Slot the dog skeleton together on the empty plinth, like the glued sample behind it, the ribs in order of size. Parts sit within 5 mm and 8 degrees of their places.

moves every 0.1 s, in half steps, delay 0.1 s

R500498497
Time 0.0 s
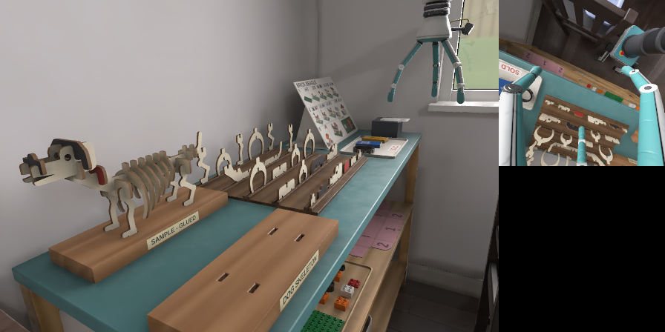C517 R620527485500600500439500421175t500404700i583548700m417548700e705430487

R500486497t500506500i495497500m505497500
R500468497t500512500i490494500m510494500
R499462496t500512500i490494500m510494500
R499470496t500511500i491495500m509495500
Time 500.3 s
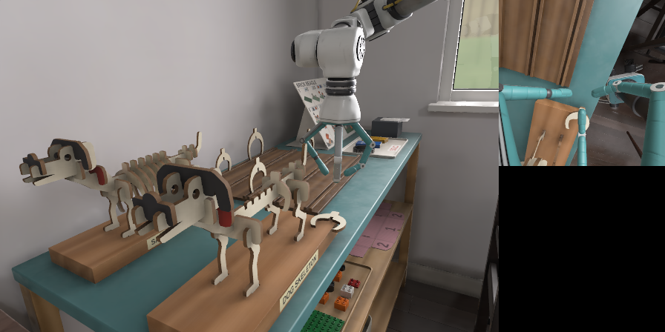C517 R545566427499600503575503434039t500474667i522513667m478513668e587472500

R519468556503452500500
R519470551501456502500
R514478535501468502500
R507486520500482500500
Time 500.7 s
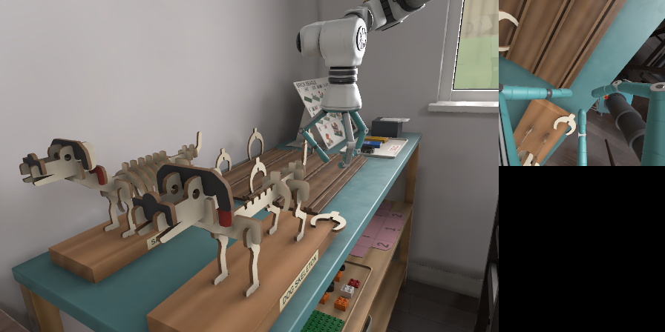C517 R547561436498600502590503456039t500474667i522513667m478513668e597465505

hold
hold
hold
hold
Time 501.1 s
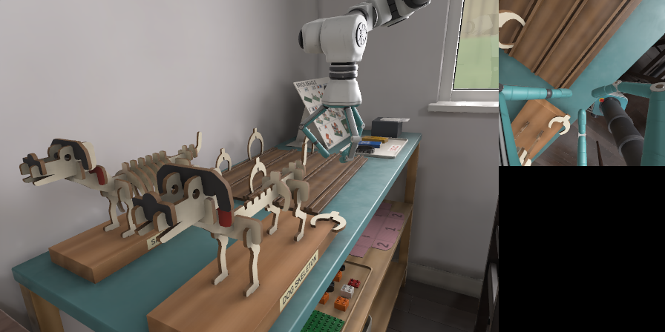C517 R548560439498600502593503464039t500474667i522513667m478513668e601463506

Rt500499501i501501501m499500500
Rt500491510i507504510m493504509
Rt500469525i525515526m475515525
Rt500447529i546526530m454527530
Rt500449518i549528518m451528518
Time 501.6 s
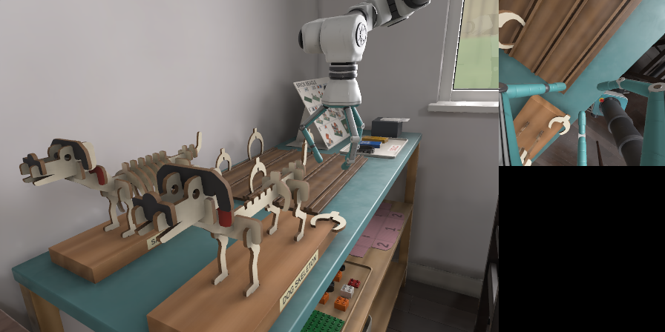C517 R548560439498600502593503463085t500450689i542524688m459524688e601463506

Rt500471506
Rt500485500i513507500m487507500
Ri503502500m497502500
hold
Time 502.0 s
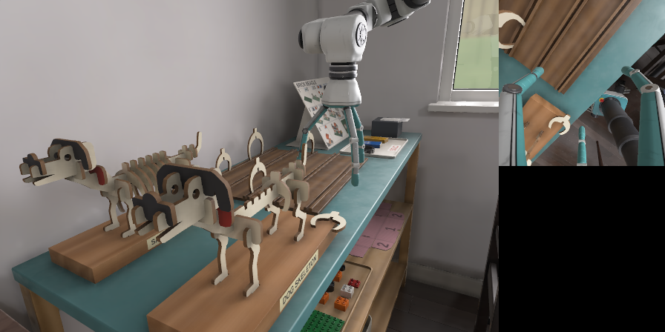C517 R548560439498600502593503463175t500405700i584548699m417548700e601463506

R502498496500498500500t500503500i497499500m502499500
R502498496500490500500t500509500i492496500m507496500
R502498496500482500500t500512500i490494500m510494500
R500498497500474500500t500511500i490494500m510494500
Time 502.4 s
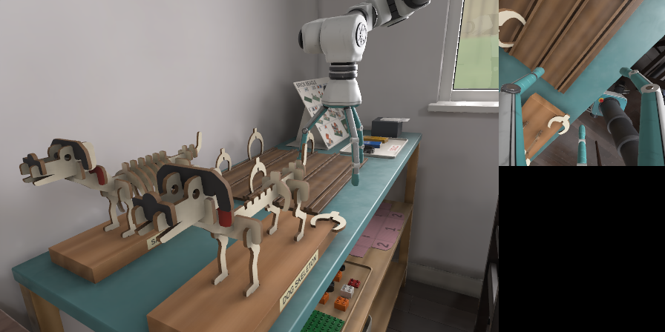C517 R548560439498600502594503466166t500411700i577545700m422545700e601463506

R500496497502472499500t500511500i490494500m509495500
R500496497502470499500t500511500i490494500m509495500
R501496494500470500500t500511500i490494500m509495500
R501496494500470500500t500511500i490494500m509494500
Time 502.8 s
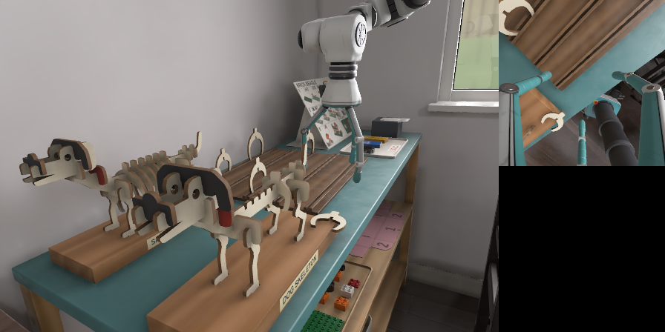C517 R548560439498600502598502481135t500426700i564537700m435538700e600463506

R501496494500470500500t500511500i490494500m509494500
R500496493500470500500t500511500i490494500m510495500
R498494491499470498500t500511500i490494500m510495500
R498494491499472498500t500511500i490494500m510495500
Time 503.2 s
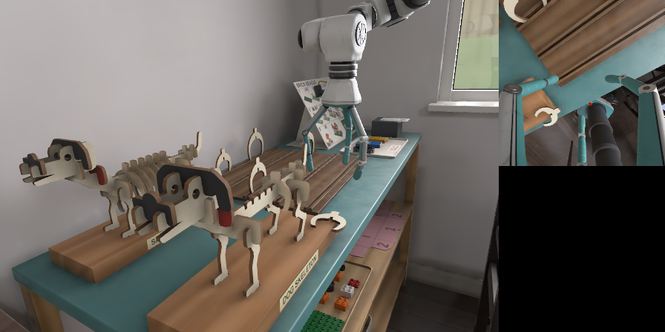C517 R548560438498600501600502497106t500441700i551529700m447531700e600463506

R500494490502472499500t500511500i490494500m510494500
R499494488502470499500t500512500i490494500m510494500
R499494488500470500500t500512500i490494500m510494500
R498494487500470500500t500512500i489494500m510494500e496492501
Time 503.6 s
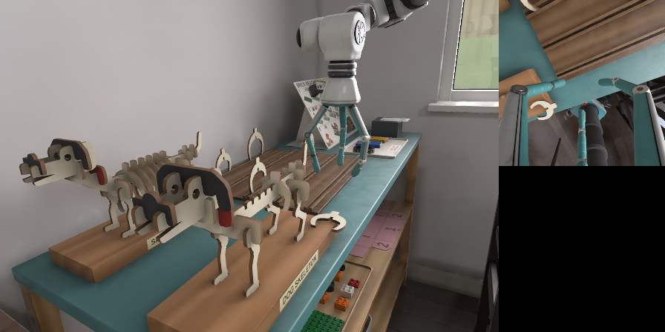C517 R547559437498600501599501513076t500457700i538522700m460523700e599464505

R498492487500470500500t500512500i489494500m511494500
R498492487500470500500t500513500i489494500m511494500
R496492485499470498500t500513500i489494500m511494500
R496492485499470498500t500511500i490494500m511493500
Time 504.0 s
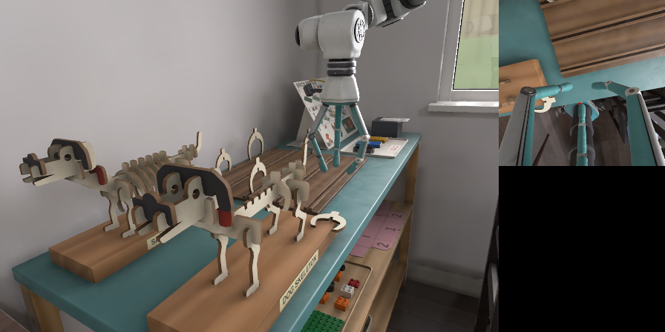C517 R546558435498600501596501529044t500474700i524514700m474516700e597463505

R496492485499470498500t500506500i495497500m509494500
R495490484502472499500t500503500i496498500m505497500
R497490482502472499500t500504499i495497499m504498499
R496490481500470500500t500501500i499499500m501500500
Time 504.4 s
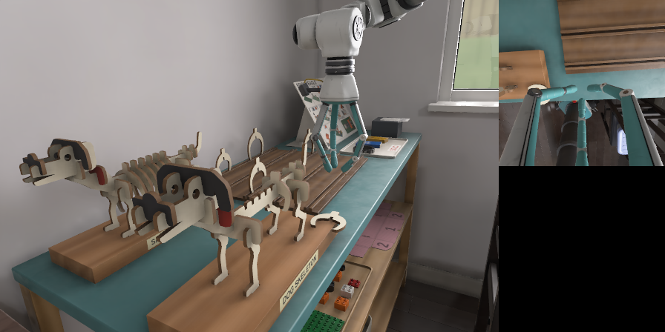C517 R546557433499600500590501544024t500482700i516509700m484509700e595464504

R496490481500470500500t500499500
R496490481500470500500
R496490481500470500500
R494490479500470500500
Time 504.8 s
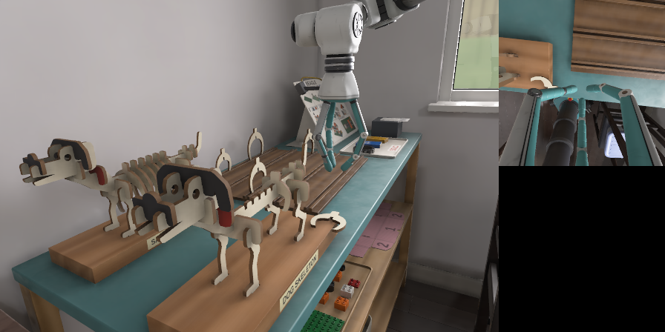C517 R545556431499600500581500559023t500482700i515508700m484509700e592465503

R494488479499470498500
R493488478499470498500
R493488478502472499500
R495490484500480500500
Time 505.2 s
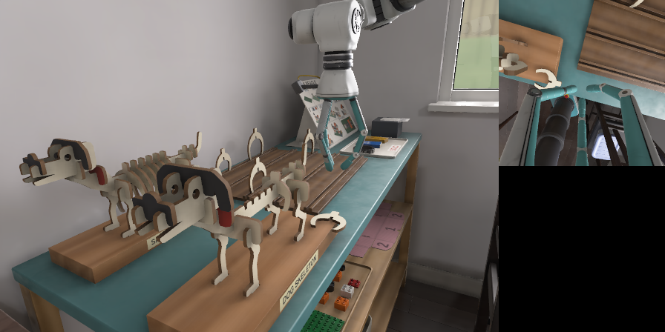C517 R544554428500600500570500571023t500482700i515508700m484509700e589465502

hold
R501496494500496500500
hold
hold
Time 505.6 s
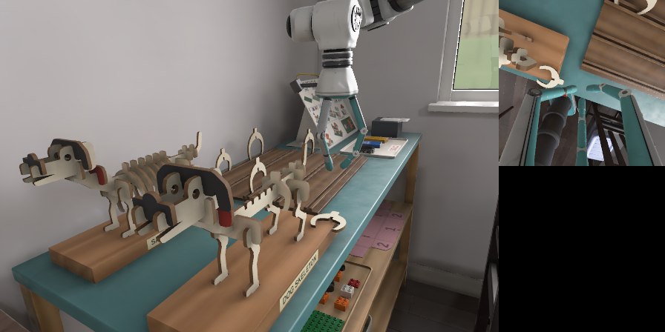C517 R543554426500600500565500576023t500482700i515508700m484509700e587466502

hold
R506486495496506505500
R510476493492512509500
R513466490488518514500
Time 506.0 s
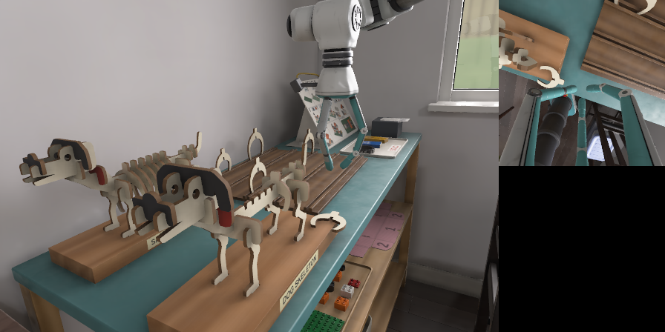C517 R543553426499600499566501575023t500482700i515508700m484509700e587466502

R513464490486520515500
R513462490485522516500
R512464489485520516500
R511474492482514519500
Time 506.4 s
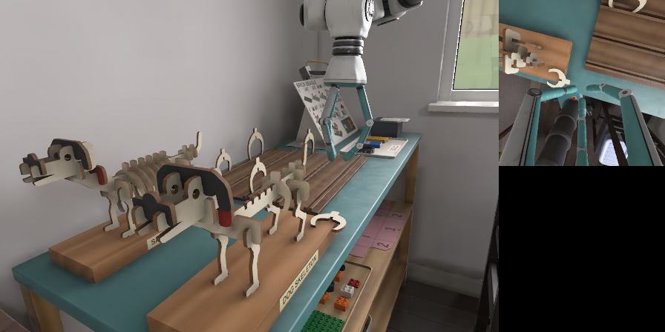C517 R544548424490599492574512567023t500482700i515508700m484509700e595462504

R512488493478508524500
R513498498476504528500
R513502498474502532500
R512502499474500532500
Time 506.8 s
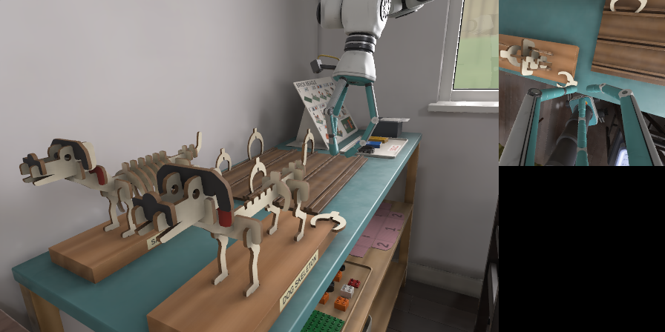C517 R545546423477596481574529560023t500482700i515508700m484509700e608458507

R510502497474500532500
R510502497475500534500
R512504496475500534500
R512504496474500532500
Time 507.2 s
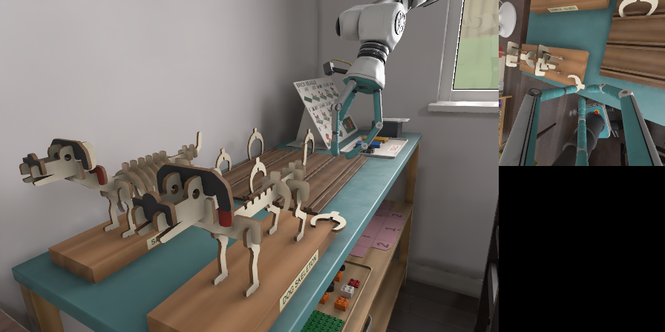C517 R545546422461587468567550555023t500482700i515508700m485509700e625451508

R510504497474500532500e566466485
R509506496474500532500
R509506496475500534500
R508506497477500530500
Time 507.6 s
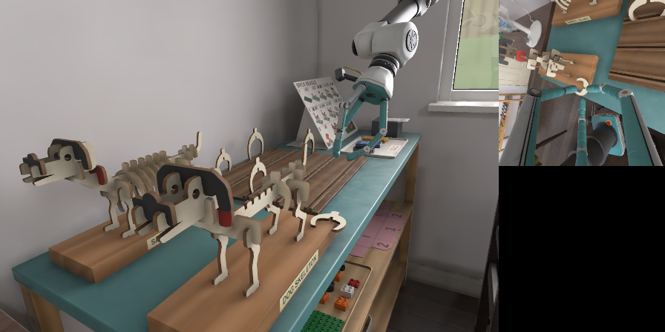C517 R546546422448573457557568546023t500482700i515508700m485509700e636446506

R506506495482502526500
R502508493482500523500e448474507
R501524492481492522500e434498509
R502546493478482521500
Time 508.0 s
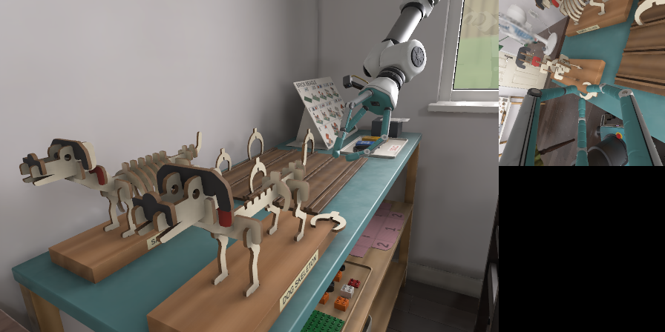C517 R546546422438560450547580538023t500482700i515508700m485509700e635441506

R501564494477474520500
R502572499477470520500
R503574500477468520500
R503576500477468520500
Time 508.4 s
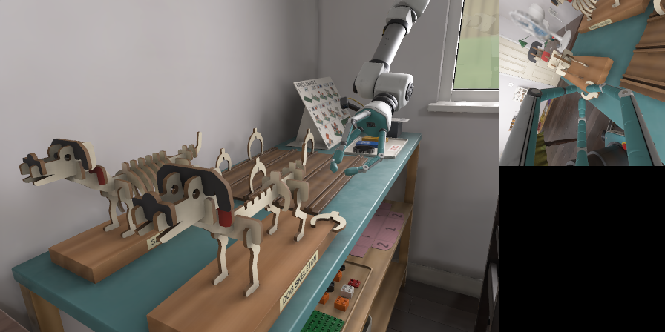C517 R545555421439546435532589533023t500482700i515508700m485509700e623447508

R501576502479468518500
R501578502480468517500
R496576491485476514500
R490576477
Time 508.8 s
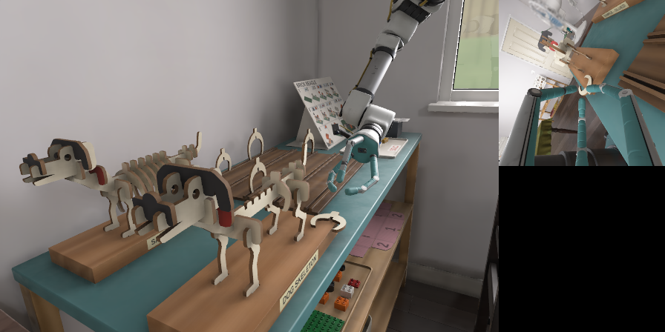C517 R546566421448531420517595525023t500482700i515508700m485509700e617462507

R487560472
R489540476
R494520485
hold
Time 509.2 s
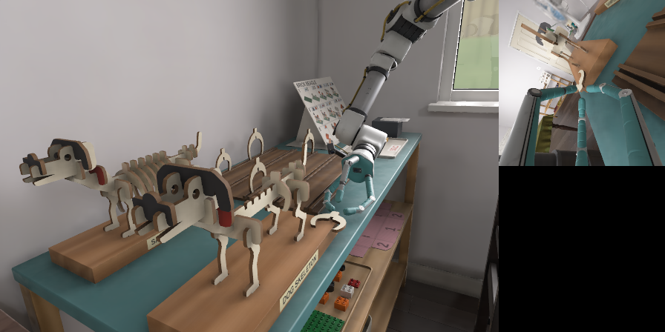C517 R544575417451527417514596523023t500482700i515508700m485509700e613475505

hold
hold
hold
R498500487
R493502478
